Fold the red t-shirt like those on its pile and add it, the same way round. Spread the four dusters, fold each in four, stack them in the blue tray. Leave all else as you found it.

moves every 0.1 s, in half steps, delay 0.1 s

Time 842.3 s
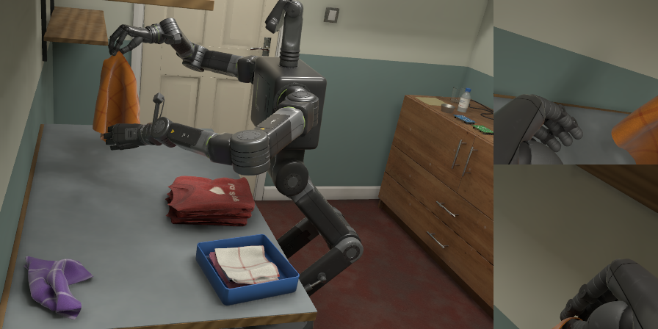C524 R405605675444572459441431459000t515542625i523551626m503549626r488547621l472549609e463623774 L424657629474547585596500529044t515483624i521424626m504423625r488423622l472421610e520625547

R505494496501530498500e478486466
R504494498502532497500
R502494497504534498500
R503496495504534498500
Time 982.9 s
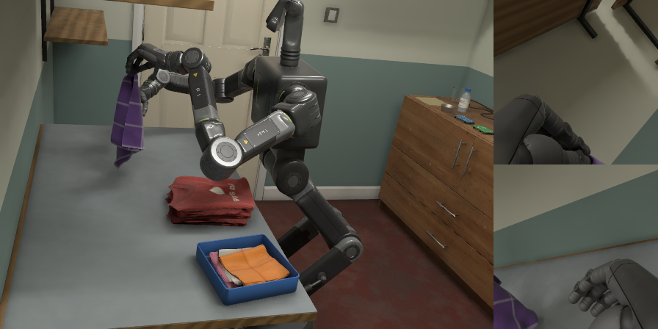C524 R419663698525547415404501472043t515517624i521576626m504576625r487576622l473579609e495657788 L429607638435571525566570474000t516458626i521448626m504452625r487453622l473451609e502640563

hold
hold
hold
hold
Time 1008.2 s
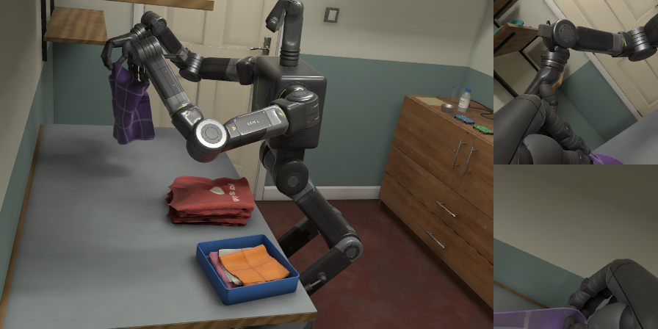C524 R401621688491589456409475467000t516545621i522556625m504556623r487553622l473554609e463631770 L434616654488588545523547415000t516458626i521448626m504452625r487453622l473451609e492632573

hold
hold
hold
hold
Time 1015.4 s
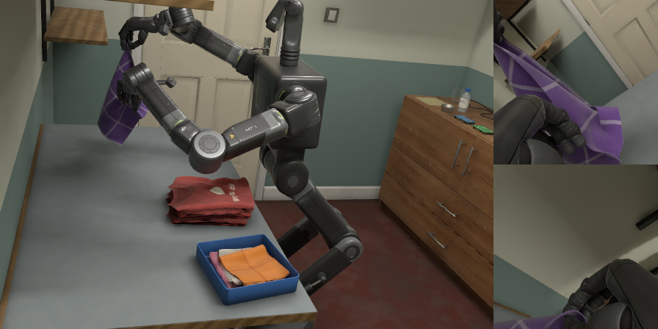C524 R414600679462588527408460502000t516545621i522557625m504555624r487553622l473554609e455588742 L426641655488593536530538412021t515471625i521436625m504436625r487435621l473433609e493641576

hold
hold
hold
hold
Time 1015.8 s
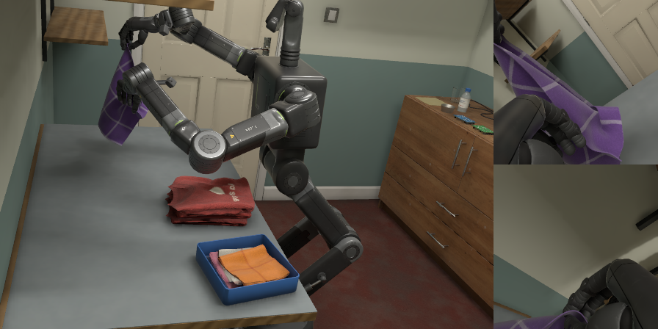C524 R414600679462588527408460502000t516545621i522557625m504555624r487553622l473554609e455588742 L426641655488593536530538412021t515471625i521436625m504436625r487435621l473433609e493641576

hold
hold
hold
hold
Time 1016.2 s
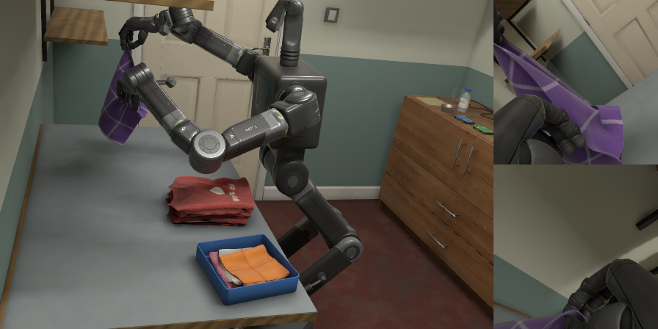C524 R414600679462588527408460502000t516545621i522557625m504555624r487553622l473554609e455588742 L426641655488593536530538412021t515471625i521436625m504436625r487435621l473433609e493641576

hold
hold
hold
hold
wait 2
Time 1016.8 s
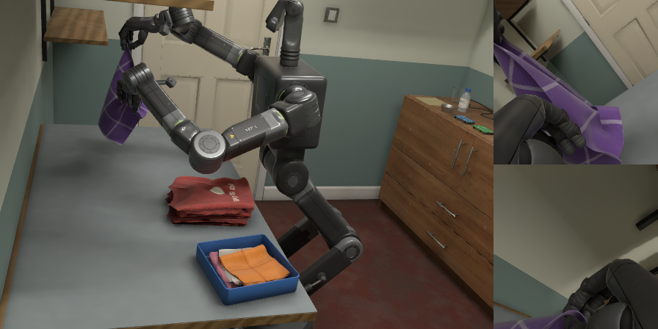C524 R414600679462588527408460502000t516545621i522557625m504555624r487553622l473554609e455588742 L426641655488593536530538412021t515471625i521436625m504436625r487435621l473433609e493641576

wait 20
L504500493499494495500i500499500m500499500r500499500l500499500
L506502485499488490500t500501499m500498500r500498500l500498500
R503498499 L509502477499484486500t500501499
L510504476500482484500t500502500i500498500l500498500
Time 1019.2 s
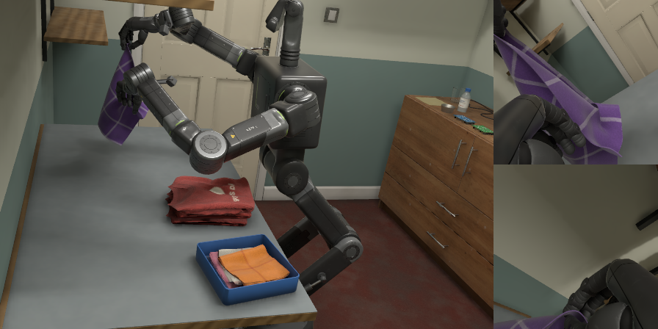C524 R414600679462588526408460502000t516545621i522557625m504555624r487553622l473554609e455588742 L427642652491593535538535415022t515472624i521435625m504434625r487434621l473432609e494640574

L507504476500480484500
L508506479500478481500m500499500r500499500
L507508481501478479500t500501500l500499500e511490481
L507508481503478479500t500501500i500499500m500498500r500498500l500499500
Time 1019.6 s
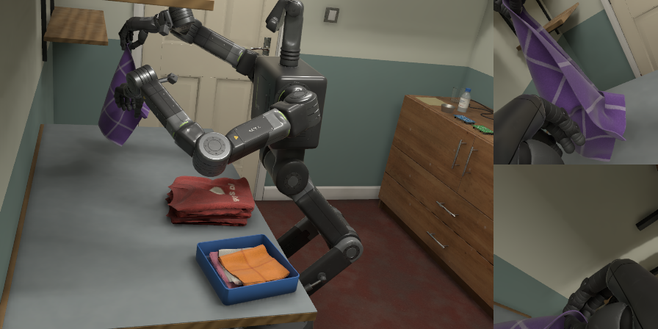C524 R415600679462588527408460502000t516545621i522557625m504555624r487553622l473554609e455588742 L428643648497594534553530421025t515473624i521433625m504433625r487433621l473431609e496640571

L504510481509478477500m500499500
L503512483513480475500t500502500i500499500m500499500l500499500
L503514483514480473500t500501500m500499500l500499500
R502498501 L503512483515480474500t500502500i500499500r500499500l500498500
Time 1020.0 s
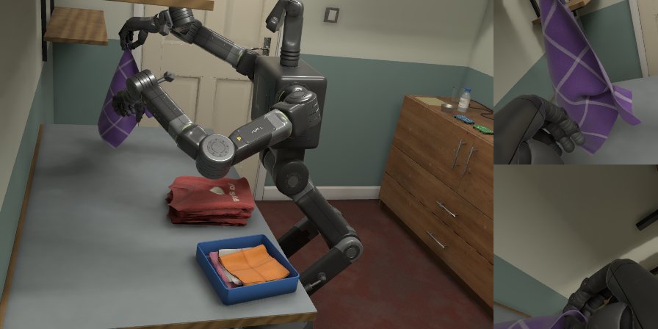C524 R415600679462588527408460502000t516545621i522557625m504555624r487553622l473554609e455588742 L429646644509591541570523433028t515475624i521432625m504432625r487431621l473430609e499640567

L504514486515478474500m500499500
L503514488515478474500i500498500m500499500r500498500
L502514492515480474500m500499500r500499500l500499500
L501514494515480474500t500501500m500498500r500499500l500499500
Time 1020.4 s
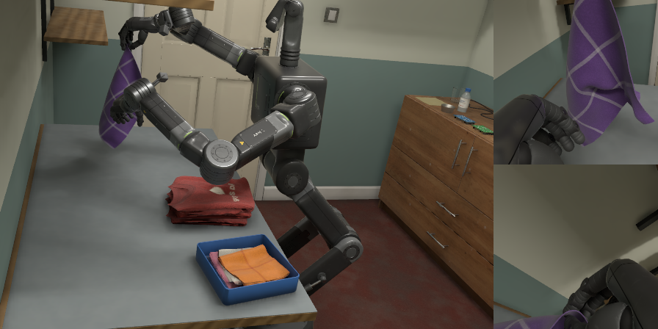C524 R414600679462588527408460502000t516545621i522557625m504555624r487553622l473554609e455588742 L430649642518583553583516447031t515476624i521430625m504431625r487430621l473428609e502643566

L500516496516478477500m500499500l500499500
L502514497518478481500t500502500i500499500m500499500r500499500l500498500
L503512499521478484500m500499500l500499500
L504510500522478487500i500498500r500498500l500499500
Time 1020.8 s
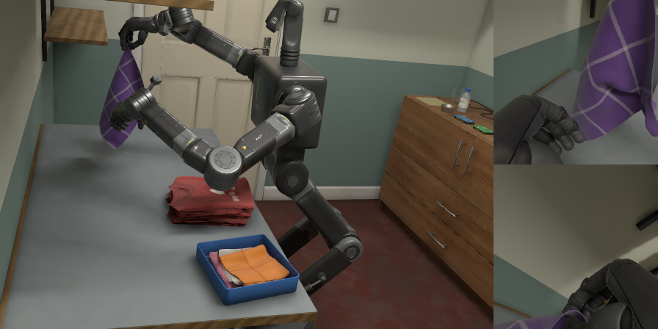C524 R414600679462588527408460502000t516545621i522557625m504555624r487553622l473554609e455588742 L430652641521574564591509460033t514477624i521429625m504429625r487429621l473427609e505646565

L503510502520478486500m500499500l500499500
L503510502519480488500t501502500m500499500
L502510504516482489500m500499500l500499500
L503510506515484490500i500499500m500498500r500499500l500498500
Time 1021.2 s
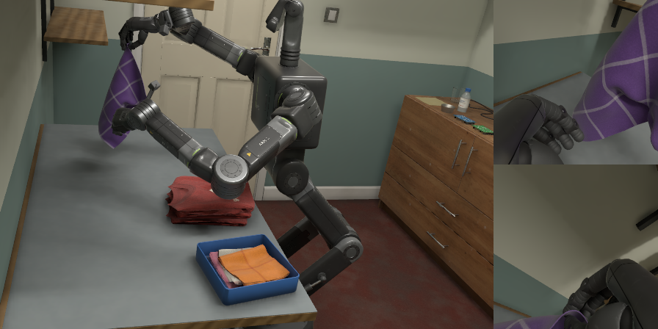C524 R414600679462588527408460502000t516545621i522557625m504555624r487553622l473554609e455588742 L430654642517562576597505475036t515478624i521428625m504428625r487427621l472426609e509651563

L503508506515484490500t500501500m500499500l500499500
L501506505512486491500
L502502504508492495500
hold
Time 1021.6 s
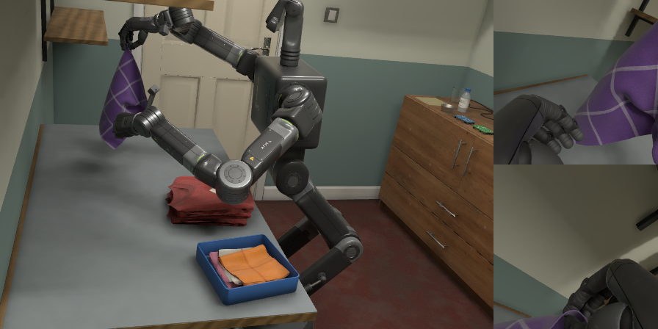C524 R414600679462588527408460502000t516545621i522557625m504555624r487553622l473554609e455588742 L430655643513553584599500485038t515480624i521427625m504427625r487426621l472424609e513655562

hold
hold
hold
hold
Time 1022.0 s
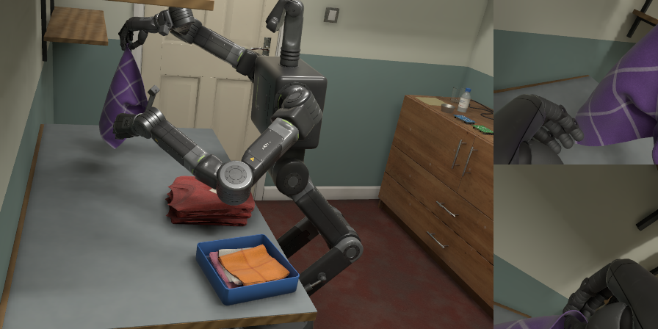C524 R414600679462588527408460502000t516545621i522557625m504555624r487553622l473554609e455588742 L430655643512553584599500485038t515480624i521427625m504427625r487426621l472424609e513655562

L501498503
hold
hold
hold
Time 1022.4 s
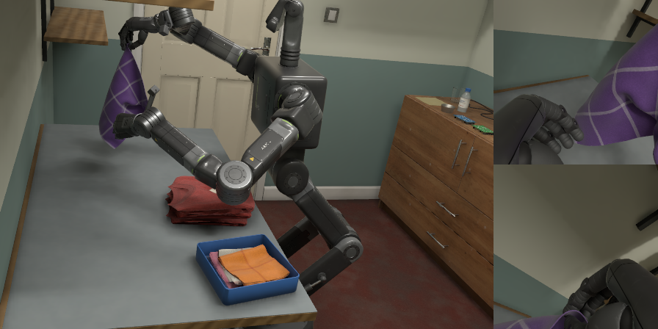C524 R414600679462588527408460502000t516545621i522557625m504555624r487553622l473554609e455588742 L430655644512553584599500485038t515480624i521427625m504427625r487426621l472424609e513655562

hold
hold
hold
hold
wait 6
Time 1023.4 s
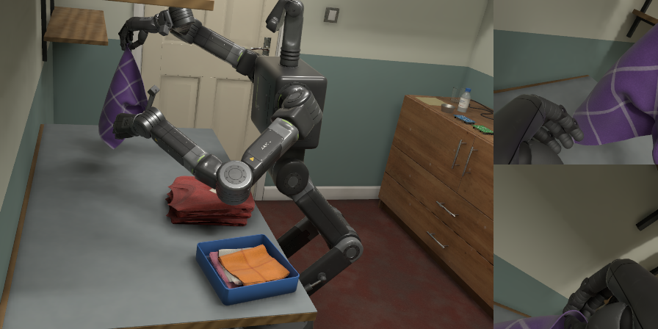C524 R414600679462588527408460502000t516545621i522557625m504555624r487553622l473554609e455588742 L430655644512553584599500485038t515480624i521427625m504427625r487426621l472424609e513655562

hold
hold
hold
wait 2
L507494504499492497500
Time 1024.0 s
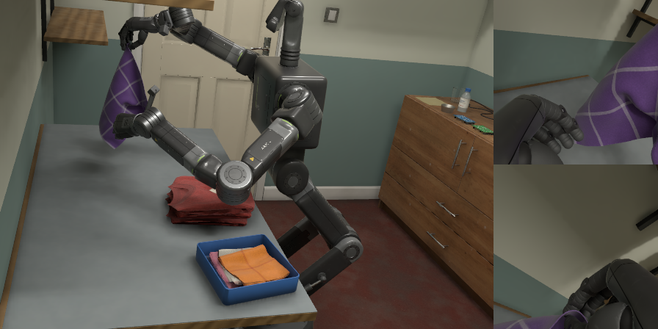C524 R414600679462588527408460502000t516545621i522557625m504555624r487553622l473554609e455588742 L430655644512553584599500485038t515480624i521427625m504427625r487426621l472424609e513655562

L515492506500484493500l500499500e510484483
L520490509497478489500e511480481
L522488510498474487500t500501500i500499500m500499500r500499500
L522486513498472485500
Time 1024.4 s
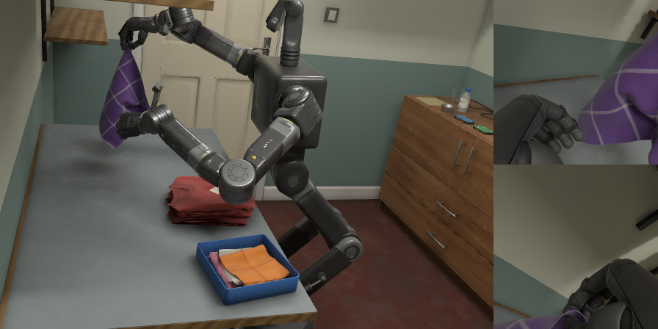C524 R415600679462588527408460502000t516545621i522557625m504555624r487553622l473554609e455588742 L432654645504554584600493499038t515480624i521427625m504427625r487426621l472424609e515652559

L522486513498470485500
L522486513498468485500
L523486516498466485500l500499500
L525486517499466483500
